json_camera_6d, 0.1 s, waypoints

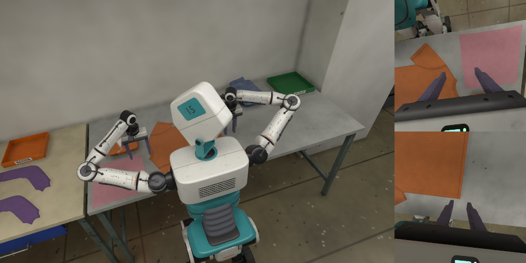R 190 -2 1446, 7 74 67, 96 -24 16, 41. L -312 125 1350, 7 74 67, -95 25 -18, 90. Base. Camera 1936, -8 -74 -67
{"right": {"position": [0.190, -0.002, 1.446], "rotation": [-0.282, -0.631, 0.722, 0.957, -0.240, 0.164], "gripper": 0.041}, "left": {"position": [-0.312, 0.125, 1.350], "rotation": [0.300, 0.625, -0.720, -0.951, 0.251, -0.179], "gripper": 0.090}, "base": [0.000, 0.000, 0.000]}

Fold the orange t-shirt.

{"right": {"position": [0.189, 0.003, 1.446], "rotation": [-0.288, -0.628, 0.723, 0.955, -0.242, 0.170], "gripper": 0.038}, "left": {"position": [-0.272, 0.134, 1.343], "rotation": [0.301, 0.630, -0.716, -0.951, 0.253, -0.177], "gripper": 0.077}, "base": [0.000, 0.000, 0.001]}
